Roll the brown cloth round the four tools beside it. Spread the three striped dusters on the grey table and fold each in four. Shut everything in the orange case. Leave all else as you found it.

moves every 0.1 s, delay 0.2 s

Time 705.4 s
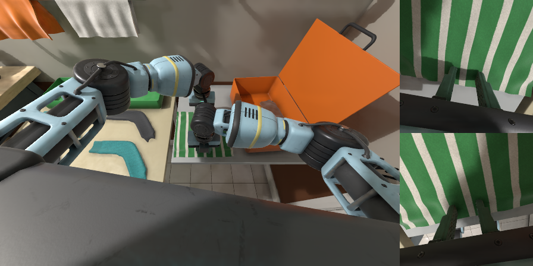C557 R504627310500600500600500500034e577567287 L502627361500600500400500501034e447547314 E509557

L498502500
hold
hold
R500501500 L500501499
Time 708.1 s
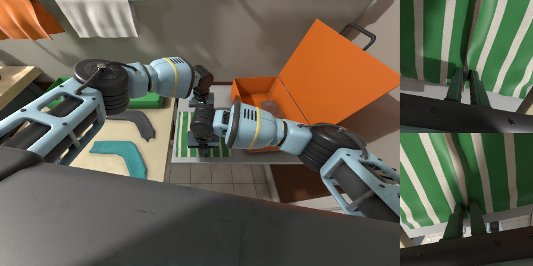C557 R503628310500600500600500499013e577568287 L501628361500600501400500500014e447547314 E509557

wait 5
L500504500
hold
hold
L499503500
hold
hold
hold
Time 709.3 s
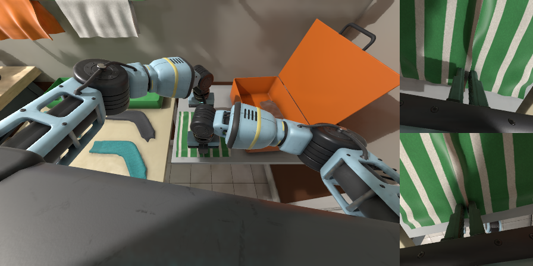C557 R503628310499600500600501499010e577568287 L501628361500600501400500500009e446547314 E509557

L500504500
hold
hold
L500503500
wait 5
L500504500
hold
hold
L500503500
hold
hold
hold
hold
L500504500
hold
hold
L500503500
hold
hold
hold
hold
L500504500
hold
hold
L500503500
hold
hold
hold
hold
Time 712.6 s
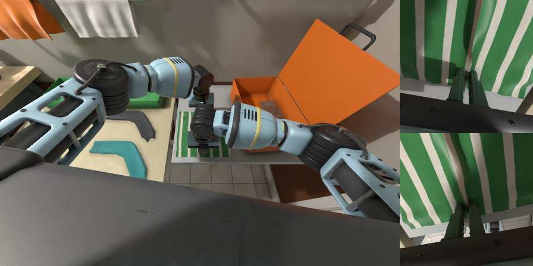C557 R503628310499600500600501499010e577568287 L501628361500600501400500500009e447547314 E509557

L500504500
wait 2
R501503501500500499497 L500503500500500500497
R501503501500500499497
L499504500
L499504500499500500504
L499503500499500500495
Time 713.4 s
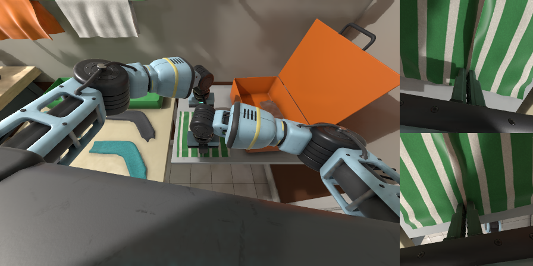C557 R503628310500600500600500499005e576568287 L501628361500600501400500500004e446547314 E509557

hold
L499504500
hold
hold
hold
hold
hold
hold
L499503500
hold
L499504500
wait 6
L499503500
hold
L499504500
hold
hold
hold
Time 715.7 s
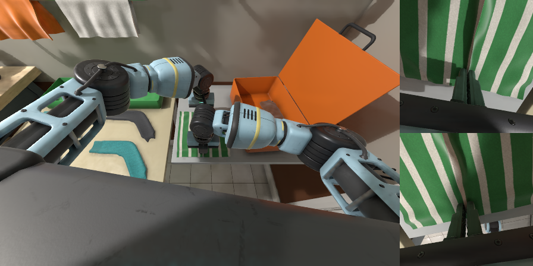C557 R503628310500600500600500499005e576568287 L501628361500600500400500500002e447547314 E509557

hold
hold
hold
L499503500
hold
L499504500
R501503500
hold
hold
hold
hold
L499503500
hold
L499504500
hold
hold
hold
hold
L499503500
hold
L499504500
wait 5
L499503500
hold
hold
hold
L499504500
L499503500
R501501500500499500500 L499501500
R501498500 L499498500
R501494501500499500495 L500493500
R501491501500499500500 L501489500500499500500
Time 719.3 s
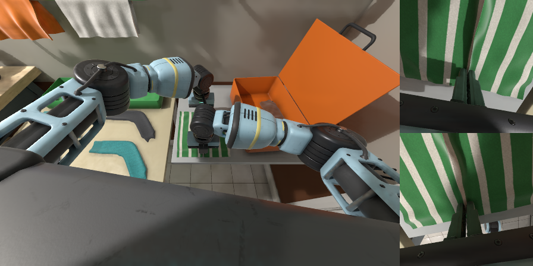C557 R504627309500600500600500500004e577568287 L501628361500600500400500500002e446547314 E509557

R502489500500498499500 L501488500
R503487500 L502486500
R504482500 L504482500500499499500
R505478500500500498500 L505479500
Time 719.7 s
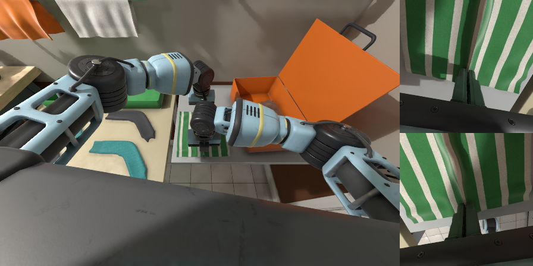C557 R504623310500600500600499502003e577566287 L502623361500600500400500499002e445544314 E509557

R506476500 L506476500500500498500
R506475500500500498500 L506475500e498485500
R507475500499500498500 L506475500500500498500e499484500
R507475500499500497500 L508476499500500497500e500487501
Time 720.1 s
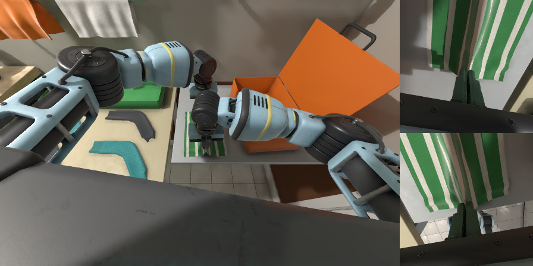C557 R507612310503600501600497502003e579561289 L504613361503600501400503498002e444539315 E509557

R509476500500500497500 L510475500500500497500e501488500
R510476500500500497500e505480504 L510477499499500497500
R511477500500500497500e507472504 L511477500500500497500
R510480501500500497500e506473503 L510481500500500497500
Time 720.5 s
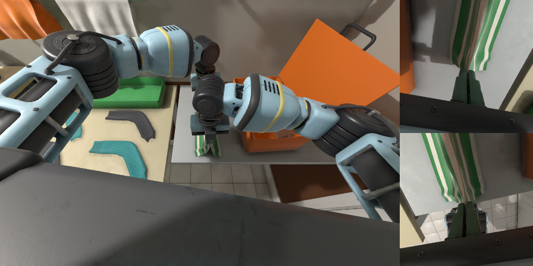C557 R511602310507600500600493502003e581554290 L508602361507600500400507498002e445533314 E509557

R507486500e504479502 L508486500
R504492500e502487501 L505492500500500499500
R502497500500500499500 L502497500
hold
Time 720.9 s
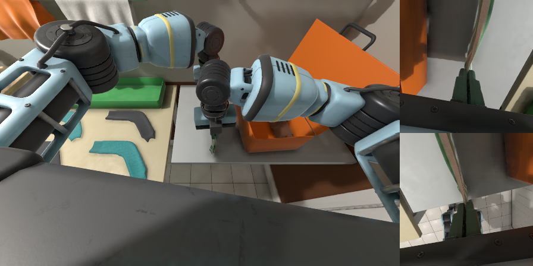C557 R514595310510600500600490502003e583545291 L511596361510600500400510498002e446531314 E509557

hold
hold
hold
hold
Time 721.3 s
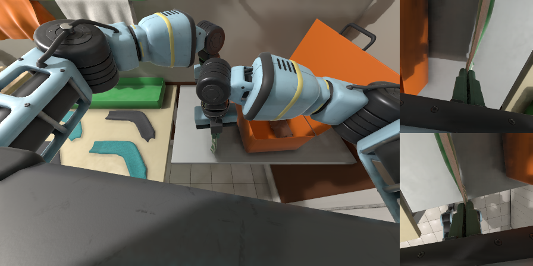C557 R514595310510599500599490502003e583544291 L512595361510600500400510498002e446530314 E509557

hold
hold
hold
hold
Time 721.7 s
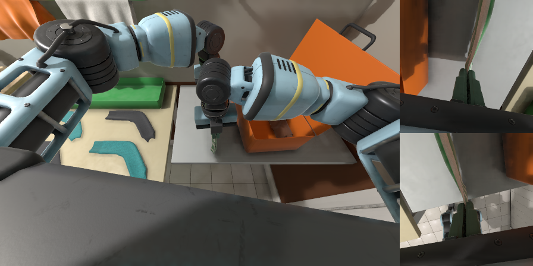C557 R514595310510599500599490502003e583544291 L512596361510600500400510498002e446530314 E509557

hold
hold
hold
hold
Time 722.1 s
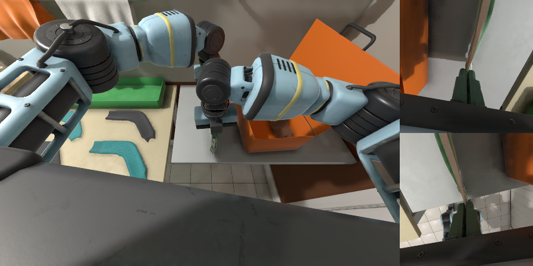C557 R514595310510599500599490502003e583544291 L511596361510600500400510498002e446530314 E509557

hold
hold
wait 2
R504500500 L505500500
R510499501 L510499500
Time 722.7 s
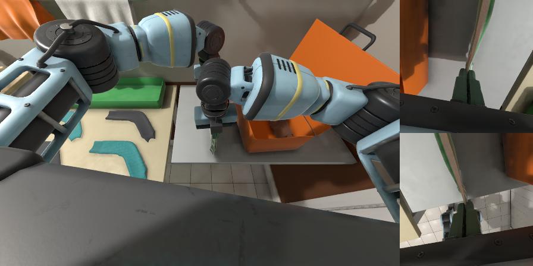C557 R514595310510599500599490502003e583544291 L512596361510600500400510498002e446530314 E509557

R517499501 L517499500
R522499500 L523499500
R524500500 L525500500
R523501500 L524500500
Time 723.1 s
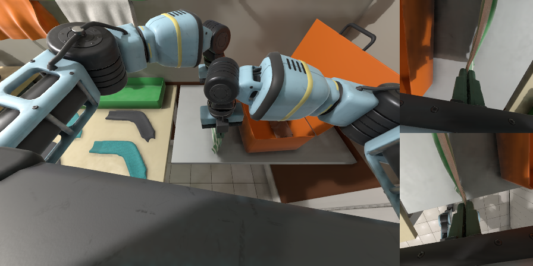C557 R521595310510599500599490502003e589544289 L518595361510600500400510498002e454532313 E509557

R518503501 L518503500500500499500
R511506501499500499500 L511506501500500498500
R503508500499500498500 L503508501500500498500
R498509500500500497500 L498509501500500497500
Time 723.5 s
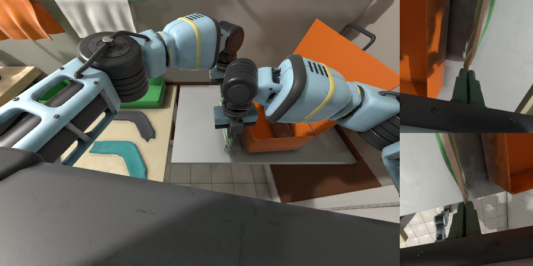C557 R528597310510599500599490502003e595545287 L526596361511599500401511498002e462534311 E509557

R493510500501500496500 L493510500500500496500
R489510499501500495500 L489510500500500495500
R486509499500500495500e480499508 L486509500500500495500e474501506
R485509500500500495500e479493508 L486509500500500495500e475501505
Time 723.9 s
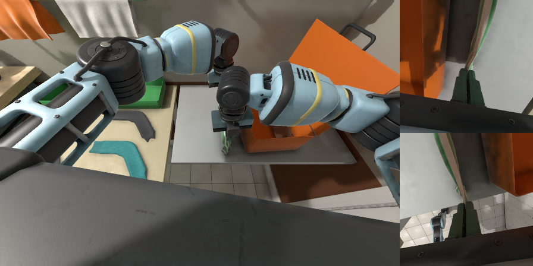C557 R526601310516599500599484502003e590547288 L524601361516599500401516498002e456537313 E509557

R485510500500500495500e477490508 L486510500500500495500e474504504
R484512499500500495500e476496507 L485513500500500494500e473508504
R483515499500500495500e474503506 L483515500500500494500e473509503
R482517500500500494500 L482518500500500494500
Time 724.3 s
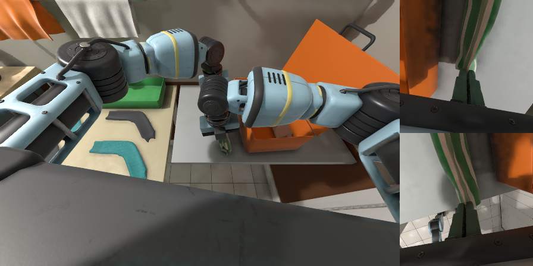C557 R520605310523597500597477502003e580544292 L517605361524597500403524498002e445538315 E509557

R482518500501500494500 L483518500500500494500
R482517499501500495500 L483518500500500494500
R483517499500499494500 L483517500500500494500
R483516499500499494500 L483516500500500494500
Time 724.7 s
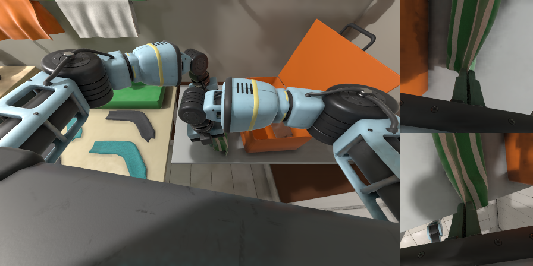C557 R512613310532595500595468502003e568548293 L510613361532595500405532498002e434544315 E509557

R483516498500500494500 L482516500500500493500
R483514499500500494500 L483515500500500493500
R484514499500500494500 L484514500500500494500
R485513499501500494500 L486513500500500494500
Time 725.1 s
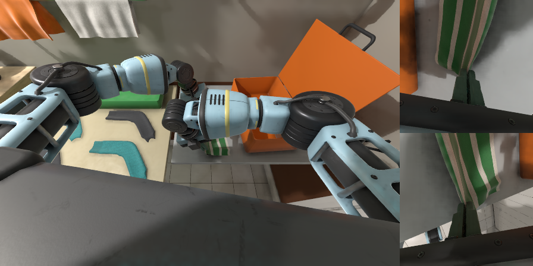C557 R505620310540591500591460502003e555552293 L503620361541591501409541498002e423550313 E509557

R488511500501500495500 L488512500500500495500e486507496
R491509500500500497500 L491510500500500497500
R495506500 L495506500500500498500
R497504500500500499500 L497504500
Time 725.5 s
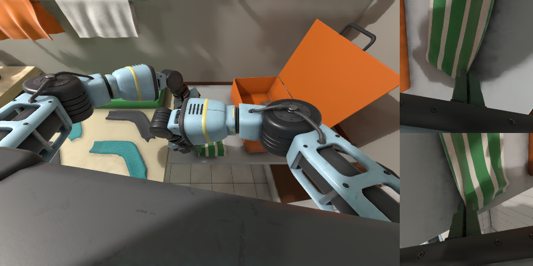C557 R499625310547588501588453502003e545555291 L497625361547588501412547498002e418553311 E509557

hold
hold
hold
R501500500500500500510 L501500500500500500510
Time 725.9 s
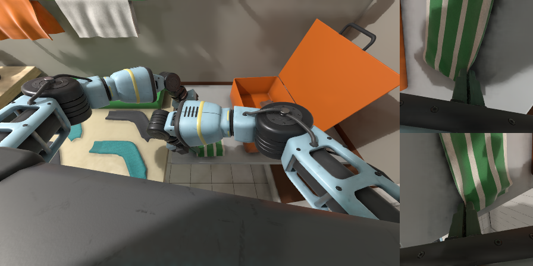C557 R498626310548588501588452502003e543556290 L496626361548588501412548498002e417554311 E509557

R501499499500500500512 L501499500500500500512
R501498499 L501498500
R500497500 L500497500
R497496500500500501500 L496496500501499501500
R493495500500500501513 L492495500501499502500
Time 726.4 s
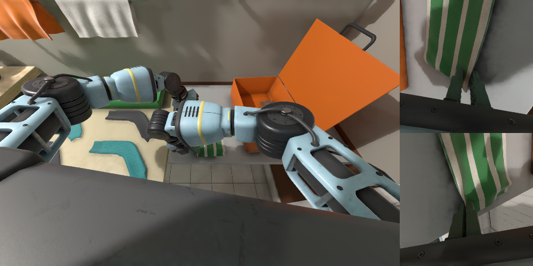C557 R499625309548588501588452502003e544556291 L497625361548588500412548498014e417554311 E509557

R491494499500500502500 L491494500500500502500
R491493499500500503504 L491494500499500503505
R493491500500500506500 L493491500500500506500
R495488501500500508503e512491504 L495487500500500508503
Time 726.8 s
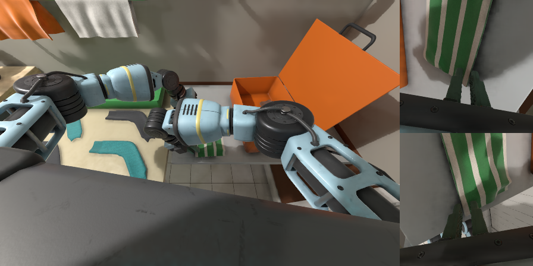C557 R496623309546589501589454502020e543555291 L494623361546589501411546498014e414551311 E509557

R497488501500500508500e513491504 L498487500500500508500
R498491500500500506500e511494503 L498491500500500506500
R499496500500500503500 L498496499500500504500
hold
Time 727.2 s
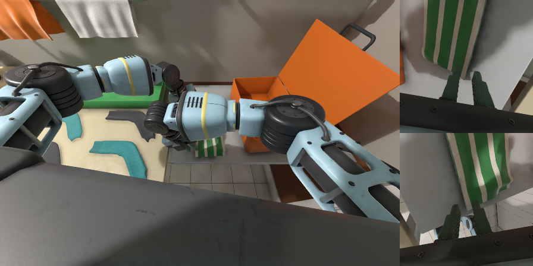C557 R494618309536593501593464502023e547552292 L492618361536593501407536498022e416546312 E509557

R499499500
hold
R500500500 L500500500499500500500
R503500501499497502500 L500500499499498500500
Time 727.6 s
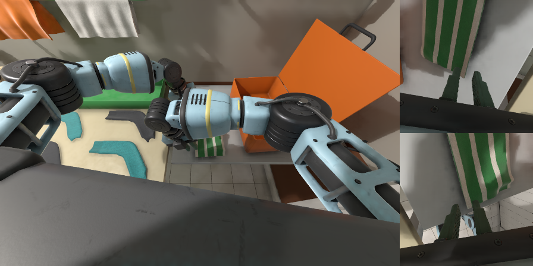C557 R493617309534594501594466502023e548551292 L491617361534594502406534498022e416545312 E509557

R506500504498494503503 L499500498498495501503
R511499507498490504500 L498499496497490503500
R514498508497487506500 L497497494495487503500
R515498509497485507500 L497497493495485503500
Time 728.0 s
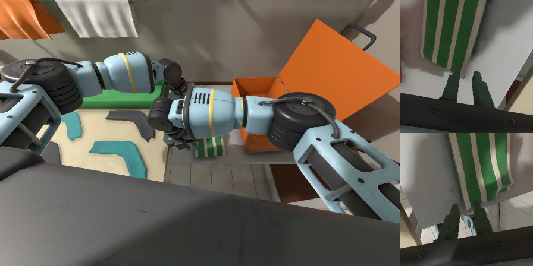C557 R495617310532595501595468508026e552551293 L491617360533594501406533492025e416544312 E509557

R515498510497484506503 L496498493495485504504e500490501
R515498509496484506500 L496498492495485504500
R515498509496485507500 L497497493495485504500
R516498509496485507500 L497498493495485504500
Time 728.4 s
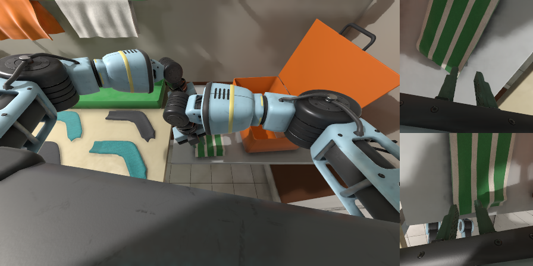C557 R502616314522598503592478531029e564550293 L489616357527596501409526469029e416541312 E509557

R516498509496484506504 L497498493495486503503
R515498509497484506500 L496497493494485503500
R515498508497484507500e522495497 L496497492494485504500
R515498508496485506500e520497496 L498498492495485503500
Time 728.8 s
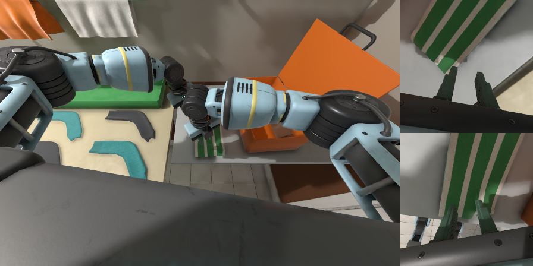C557 R508615318511599501584490554033e575550292 L488615354523597499417519447032e416539312 E509557

R515498509497485505500e516500496 L499499492495485503503
R512500509497484503500e511501497 L501500491495484501500
R509501510498483501503e505499499 L504501490496484499500
R507502511499483500500e501498500 L504502490496484499500
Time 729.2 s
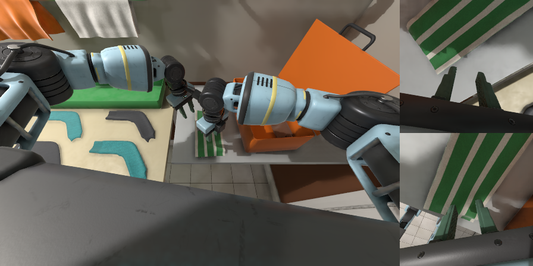C557 R514615322503600498570499572033e582549291 L487615351518598496431510428035e416538312 E509557

R507502511500483499500 L506501489496483499500
R508502511500483499500 L507502489496483498500e499497500
R508502511499483499500 L507503489496483498503
R507502511499483500500 L507502490496483498500
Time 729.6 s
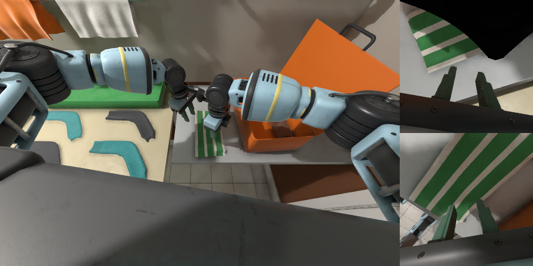C557 R518615326504600498549500587036e582548291 L490615346521598495451507413035e415537312 E509557

R506502510500483500503 L506502490496484498500
R507503511500483499500 L506502489497484498500
R507503511500484499500 L506503490497484498500
R505505509500486500500 L507504492497486498500
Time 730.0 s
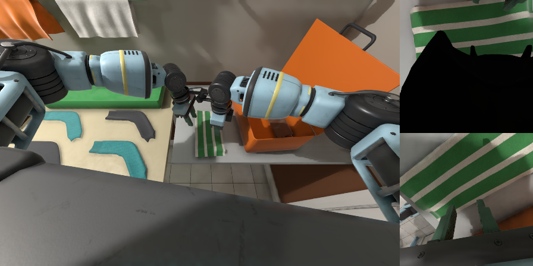C557 R521616331505600499525500597039e582548291 L492616341525597496475502403038e414537312 E509557

R504507507500488500500 L507507493498488498500
R502509505500491499500 L507509494499491498500e503500501
R500509504500493500500 L506509495499493499500e504501501
R499507502500495500500 L505507497500495499500e504502501
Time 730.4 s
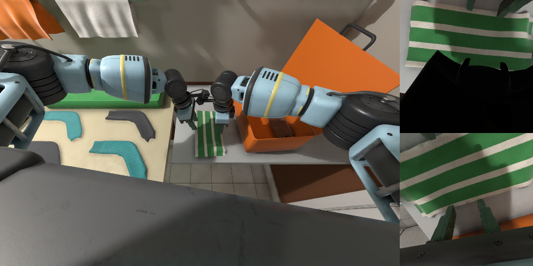C557 R523618335505600499505500600039e581550291 L495618338529596498495499400038e414537312 E509557

R500505502500497500500 L504505498500497499500
L502503499
hold
hold
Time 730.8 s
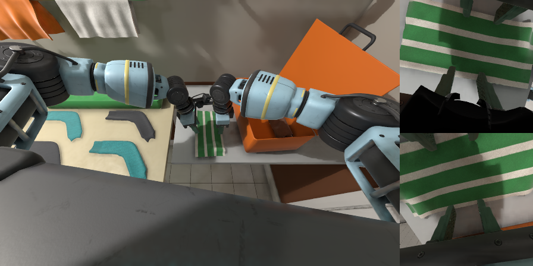C557 R523621336506600500499500600039e580551291 L497621336530595499501499400038e415538312 E509557

R499503500 L500502500
R499507500 L501505499501500500500
R500509499 L501507498
R500509500501499500500 L502507498
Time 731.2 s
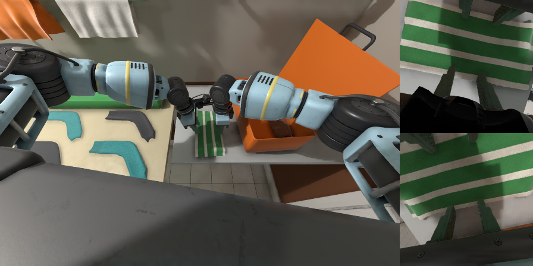C557 R523623336506600500498500600039e579552291 L498622336530595500501500400038e415539312 E509557

R500508500 L501507499500499501500
R500507500 L501506499
R500504500 L500504499
hold
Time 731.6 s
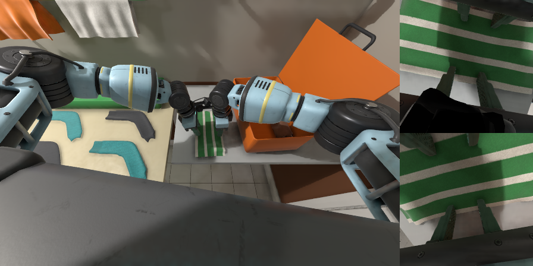C557 R523626336506600501498500600039e579554291 L498625336529596500502500400038e416540313 E509557

L500500500
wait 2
R500502500 L501501500
R500503500 L501502500
R501504500 L501503500
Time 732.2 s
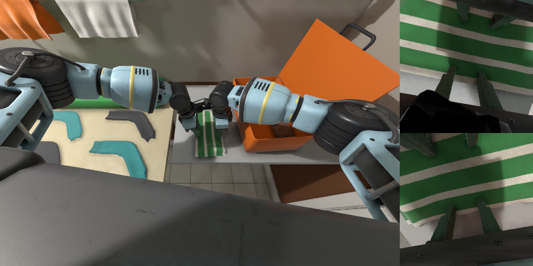C557 R523627336505600501498499600039e579554291 L498626336529596500502500400038e417540313 E509557

R501503500500500500497 L501504500
R501504500500500499509 L501504500
R501504500500500499504 L501503500501500500494
L501504500
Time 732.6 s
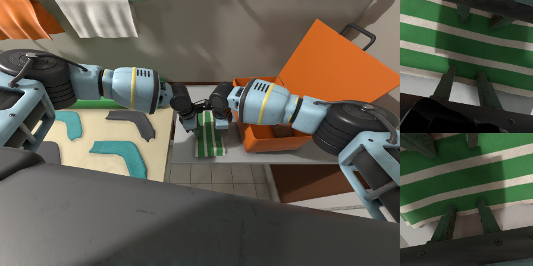C557 R523628336506600501498499600037e579554291 L499627336529596501502500400038e417541313 E509557

R501504500500500500510
R501503500
R501503500500500500494 L500502500499500500496
R500504500500500500490 L500503500
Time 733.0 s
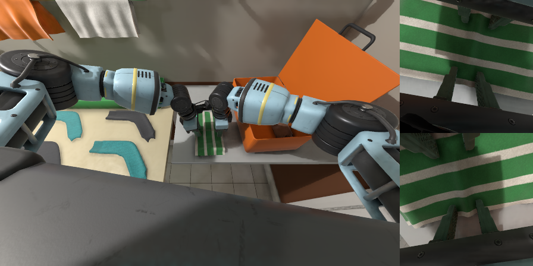C557 R523628336506600501497499600042e579554291 L499627336529596501502501400032e417542313 E509557

R500503499500500500490 L500503500500500500500
R501503500500500499495
hold
R501504500
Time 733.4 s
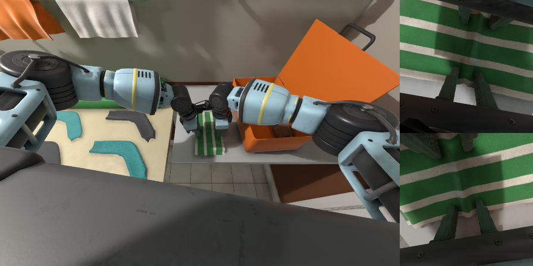C557 R523628336506600501497499600028e579554291 L499627336529596501502500400028e417542313 E509557

R501504500499500500495 L500503500500500500494
R501503500 L500504501
hold
hold
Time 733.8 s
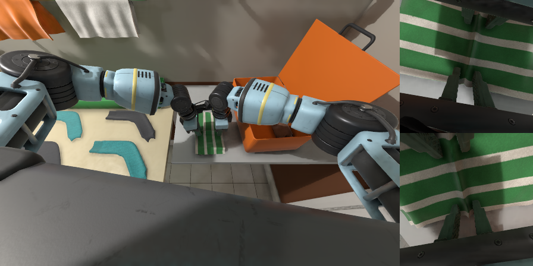C557 R523628336506600500497500600023e578555291 L499627336530595501502500400022e417542313 E509557

R501504500500500500495 L499503500500500500495
hold
R501504500500501500494 L500504501500500500495
R501503500
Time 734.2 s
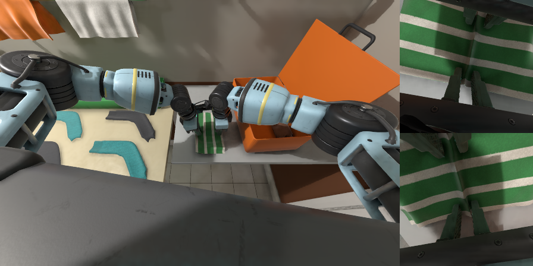C557 R523628336505600501497499600019e579555291 L499627336530595501502500400018e417542313 E509557

R501503499500500499496 L500504500500500501496
R501504500
R501504500499500500497 L499504500500500500497
R501504500499500500500
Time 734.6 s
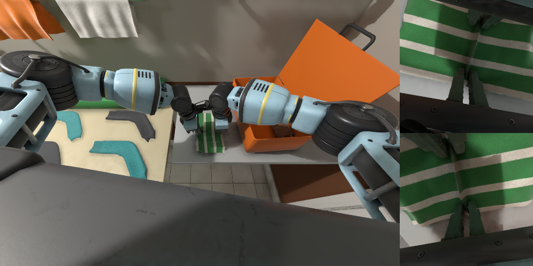C557 R523628336506600501498499600010e579555291 L499627336529596501502501400010e418542313 E509557

R501503500
hold
R501504500
R501504500500500500490 L499504501500500501490
hold
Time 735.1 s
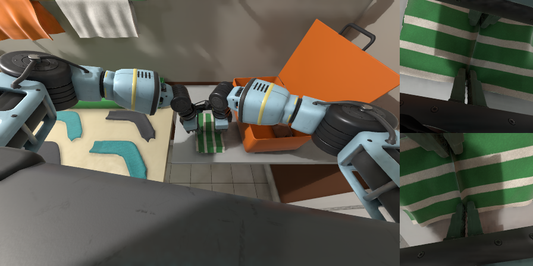C557 R523628336506600501498500600006e579555291 L499627336530595501502501400006e417542313 E509557

hold
L499504500
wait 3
R501502500 L499503500
R501500500 L499501500499500500500
R501496500 L500497500
R501492500499500499500 L500493500
